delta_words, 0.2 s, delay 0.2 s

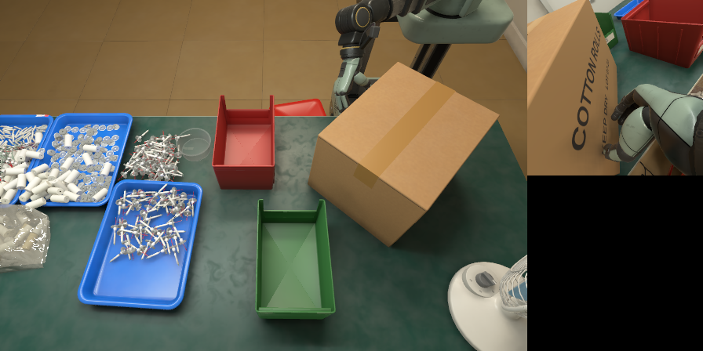R 275 671 620, 63 64 -44, -76 38 -53, 42, tips 13 19 124, 21 76 125, 4 76 125, -12 77 122. Camera 759, -1 86 51, 100 1 0

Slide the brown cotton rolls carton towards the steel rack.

R right 38 down 1 near 20 cw 6 open 2t504497501m500500500r500500500
